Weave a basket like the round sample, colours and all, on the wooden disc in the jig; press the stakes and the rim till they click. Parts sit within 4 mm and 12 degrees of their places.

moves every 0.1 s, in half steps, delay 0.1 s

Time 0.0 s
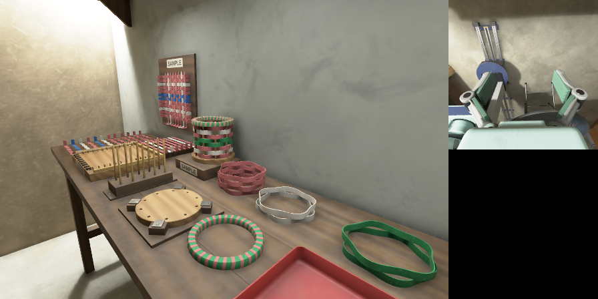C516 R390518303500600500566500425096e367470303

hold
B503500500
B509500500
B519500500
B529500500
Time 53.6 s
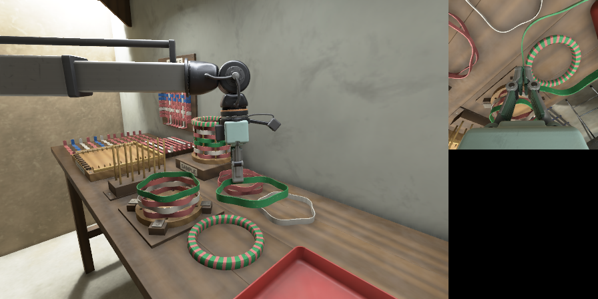C516 R507555384506599490502490401001e478499387

R395486557509546504500
R394490558510546502500
R394494558508546501500
R397496555508546501500
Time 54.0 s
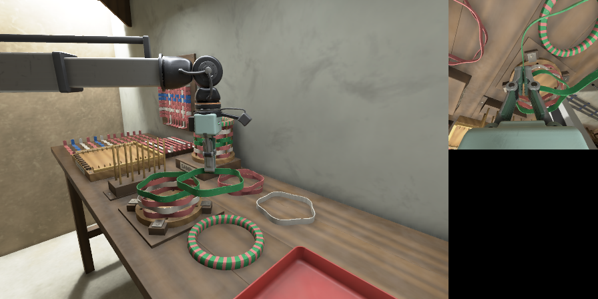C516 R489553394502600495476495403001e463496393

R403498552508542501500
R424500541508534501500
R446502531506524503500
R471510517504514503500
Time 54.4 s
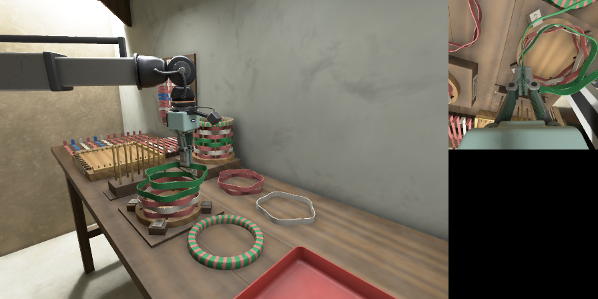C516 R473552402501600498454499411001e448496399

R486516508
R496514501
hold
R500504500
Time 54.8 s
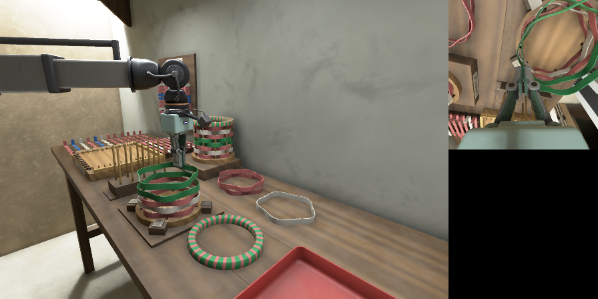C516 R470554405500600500448500414001e445497400

hold
hold
hold
R500504498500498498500
R500508498502496498500
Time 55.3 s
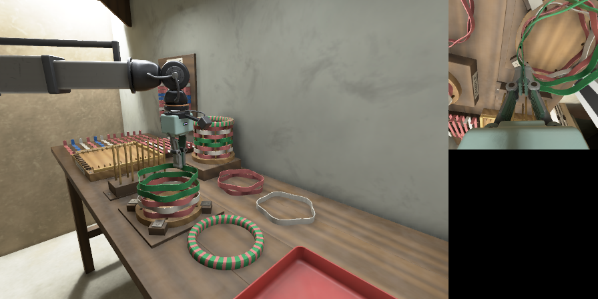C516 R470555405500600500448500414001e445498400

R500510498
R500510500502498500511
R500506500500498500500
R500504500
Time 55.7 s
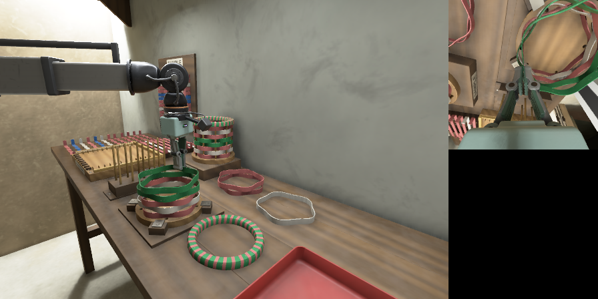C516 R470556404501600501450501414001e445499399

hold
hold
hold
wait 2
R502484500
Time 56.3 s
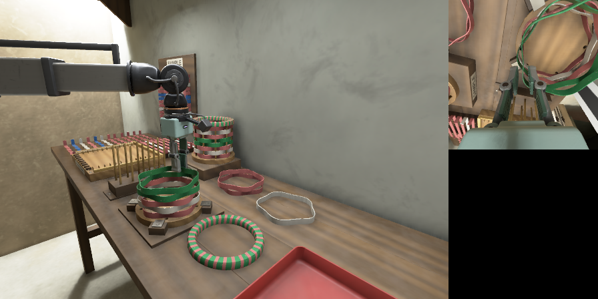C516 R470556405501600501450501413017e445499399

R504472503500498500500
R507468505500488500500
R511476508500476500500
R516484511500464500500
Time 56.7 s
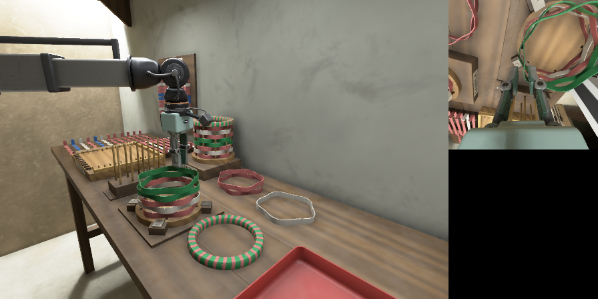C516 R470553405501600501453501412017e445496399

R520490512500456500500
R522494514500452500500
R524498514500452500500
R522500514500452500500
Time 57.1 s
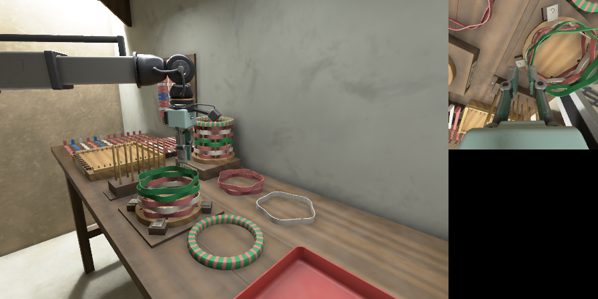C516 R474551407500600501476501403017e448495401

R518502513500452500500
R516504511500450500500
R516504511500450500500
R518506511498450500500
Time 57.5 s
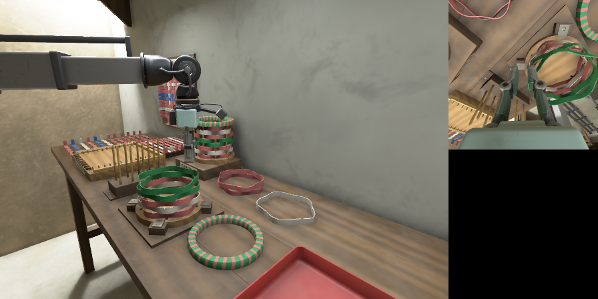C516 R477551409500600501503501400017e452495403

R518508513498452498500
R518508513500452498500
R520510514500452500500
R522512512500452500500
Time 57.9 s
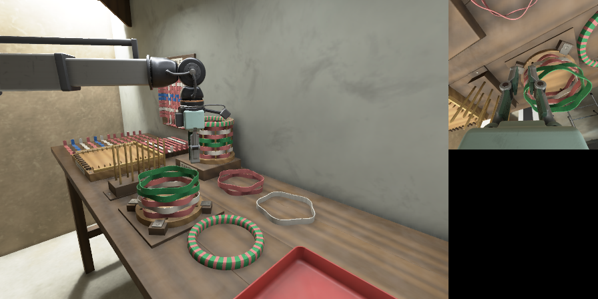C516 R480553411500600501531501405017e455496405

R522514514500450500500
R522514514500450500500
R522516514500450500500
R524518514500452500500
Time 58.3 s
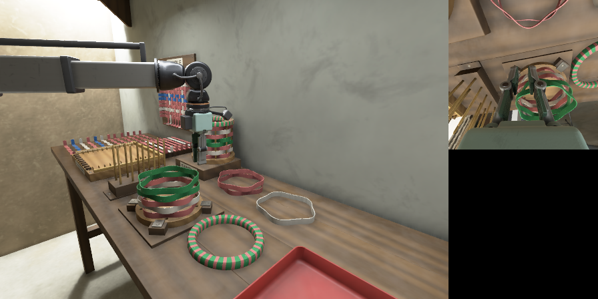C516 R483555413500600501556501417017e458497407

R524520514500452500500
R525520517500452500500
R525520517500452500500
R527522517500452500500
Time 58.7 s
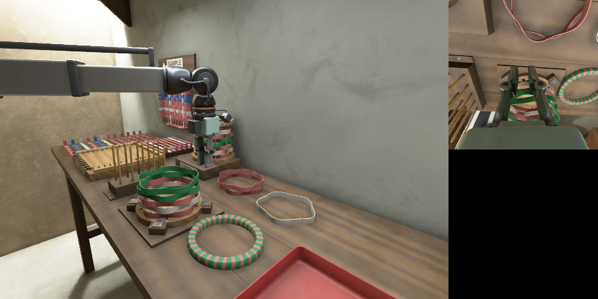C516 R487558416500600501577501436017e462500409

R527524517500450498500
R525524517500450498500
R524524516498450498500
R522522514498452500500
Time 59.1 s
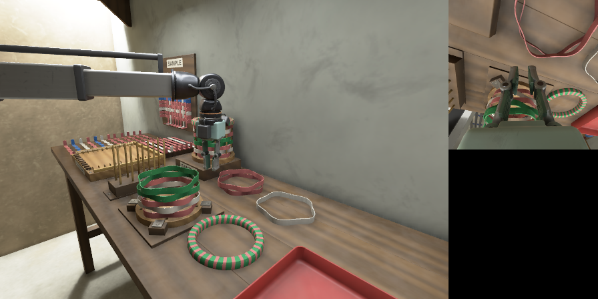C516 R492562419500600501591500459017e467503412

R520520514498452500500
R520518512500454500500
R518516511500456500500
R515514509500464500500
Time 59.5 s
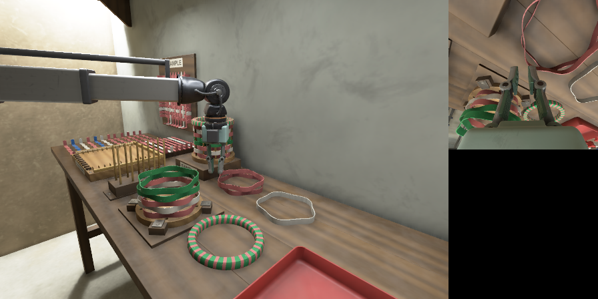C516 R495565421500600500599500485017e470506414

R511510508500474500500
hold
hold
R500500500500498500500
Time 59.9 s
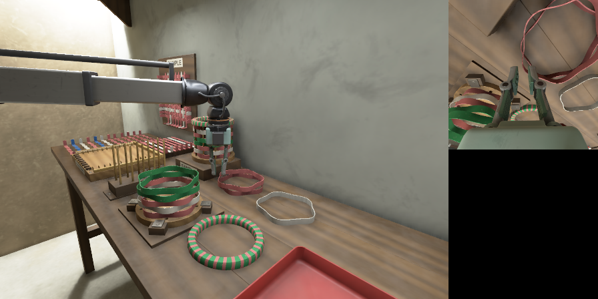C516 R497567422500600500600500500017e472508416

R500500500
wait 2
R501508506500506500500
R500516512500512500500
R502530514500516500500
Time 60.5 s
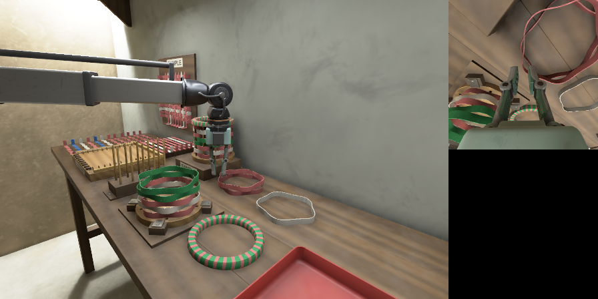C516 R497567422500600500600500500017e472508416

R502538514500516500500
R501538508
R499532506
R500520502
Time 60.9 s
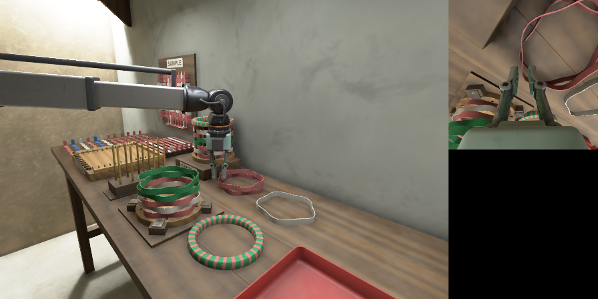C516 R497572424500600500600500491017e473513418

hold
hold
R500500500500500500483
R500500500
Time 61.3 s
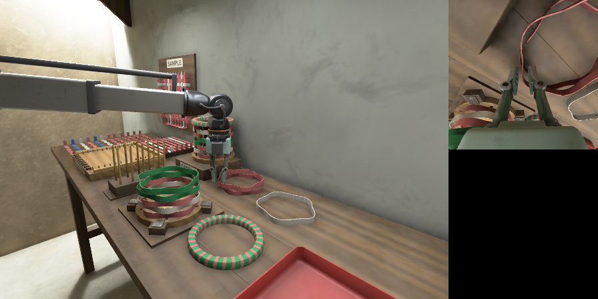C516 R497575424500600500600500491017e473515418

hold
hold
hold
hold
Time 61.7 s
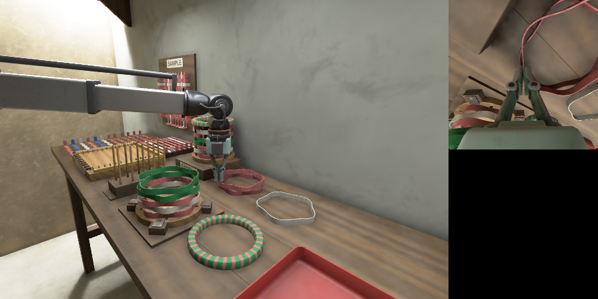C516 R497575425500600500600500491001e473515418

R498482498
R496458497
R489420492500502500500
R480390484500504500500
R461378469500506500500
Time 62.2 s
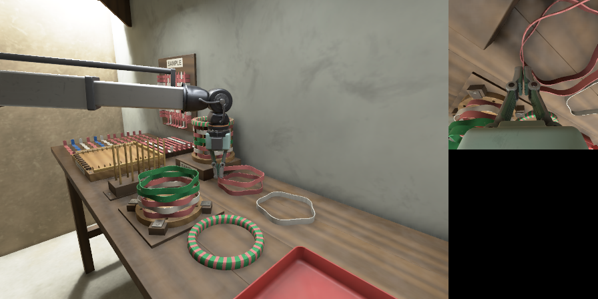C516 R496569424500600500600500491001e472510418

R441384453500508500500
R420414437
R402446424500506500500
R391476416500506500500
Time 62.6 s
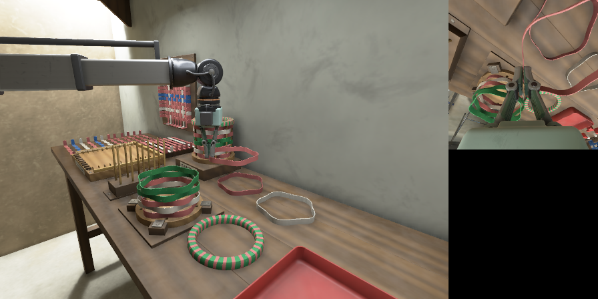C516 R488550418500600500599500487001e464494411

R386494411500506500500
R384502408500506502500
R384506408500506502500
R386506411500506502500
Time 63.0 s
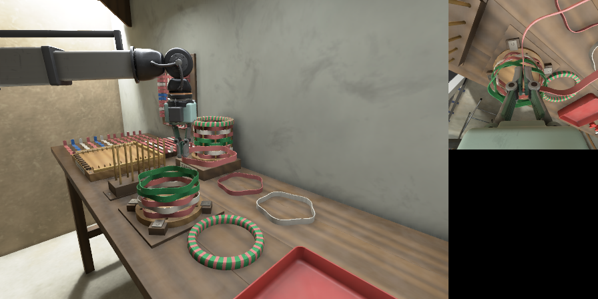C516 R472548405501600500599499484001e445492398

R393506416500506500500
R413504432
R438506450
R466512472
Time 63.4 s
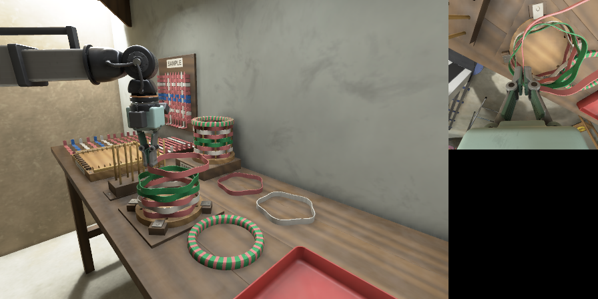C516 R454548391500600501598500481001e427493386

R484518487
hold
R498510500
R500504500500502500500
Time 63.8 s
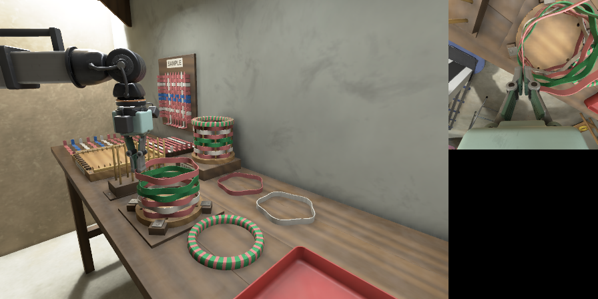C516 R448551386500600500598500480001e423494383

hold
hold
hold
R500504500500498502500
R500508500
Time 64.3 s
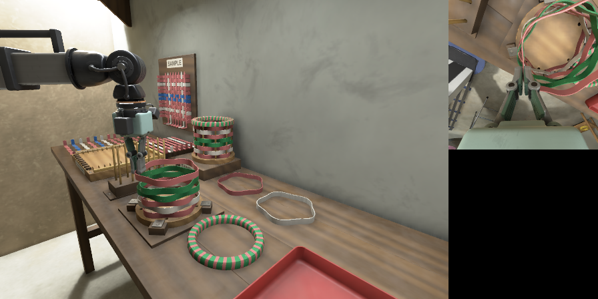C516 R448551386500600500598500479001e423495383

R500510500
R500508500498498500511
hold
hold
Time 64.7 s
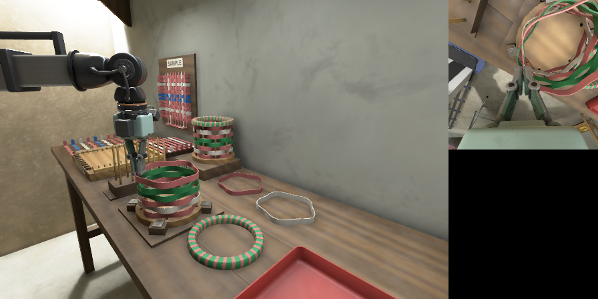C516 R448553386499600500598501480003e424496383

R500502500500500500500
hold
hold
hold
R500500500500500500509
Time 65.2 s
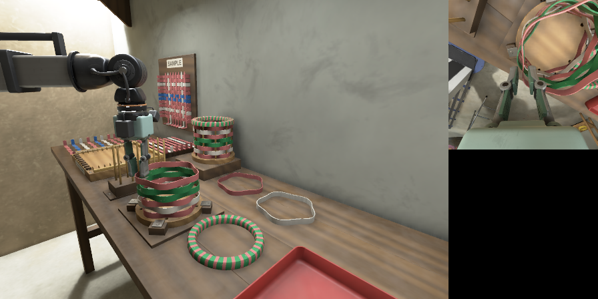C516 R448553386500600499598500481017e423496383

hold
hold
hold
R500500502
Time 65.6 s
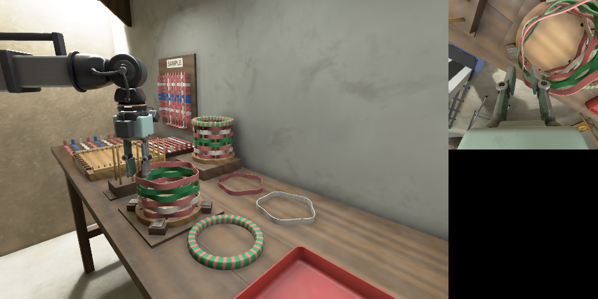C516 R448553386500600499598500481026e423496383

R498502512500502500500
R498508522
R499522528502504500500
R501534529
R500544520
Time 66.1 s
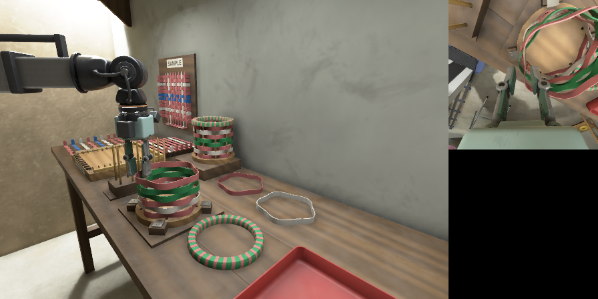C516 R448554389500600500598500480026e423497386

R500548512
R499540504
R500530500500500498500
R500518500
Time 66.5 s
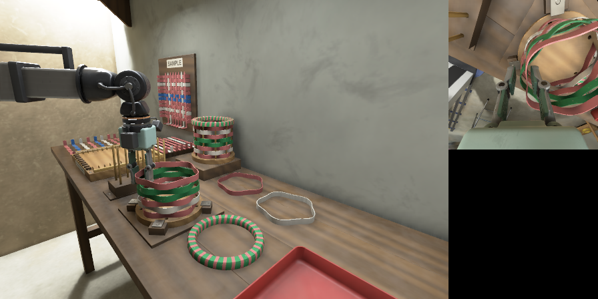C516 R448561391499600500598501479026e423503387

hold
hold
R500500500500500500486
hold
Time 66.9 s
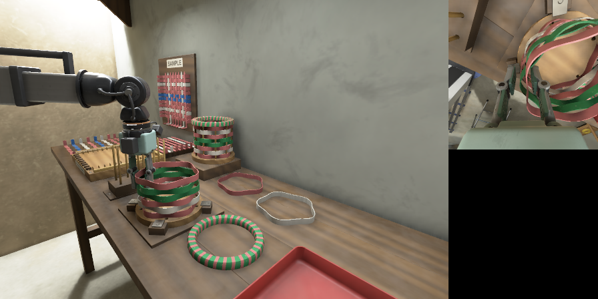C516 R448564391500600500598500479026e423505387

hold
hold
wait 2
R502500500
hold
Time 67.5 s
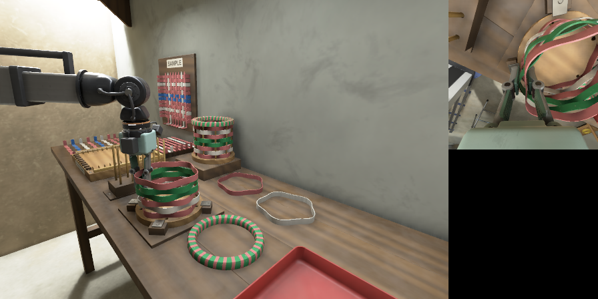C516 R448564391500600500598500479012e423505387

hold
R500500500500500500511
R500500500
hold
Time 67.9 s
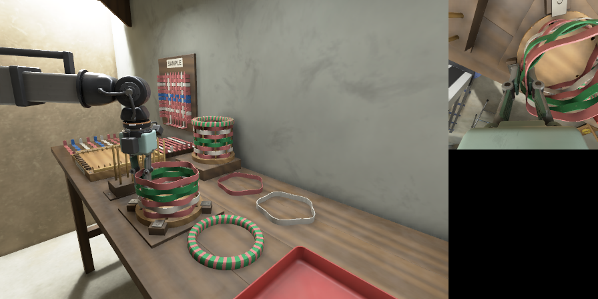C516 R448564391500600500598500479012e423505387

hold
R500498500
R500484500
R500466500
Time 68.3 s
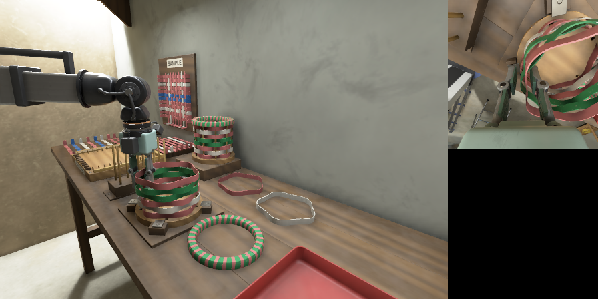C516 R448563391500600500598500479023e423505387

R500444500
R500432500
R502436498
R509446497500498500494
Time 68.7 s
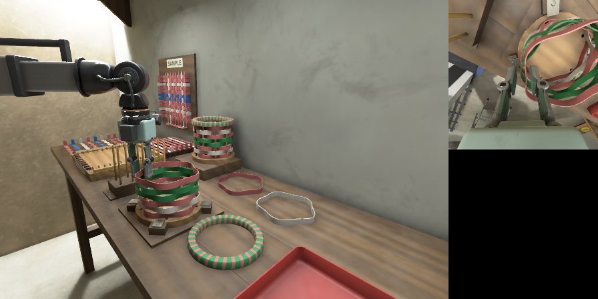C516 R448555391500600500598500479023e423499387

R534456494500490500500
R565462491500482500500
R598470485500476500500
R619476482500474500500
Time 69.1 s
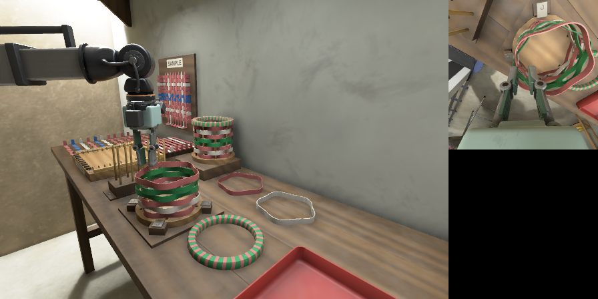C516 R454547390500600500599500485017e427492387

R631482481500472500500
R636488479500468500500
R636498479500466500500
R636510477500466500500
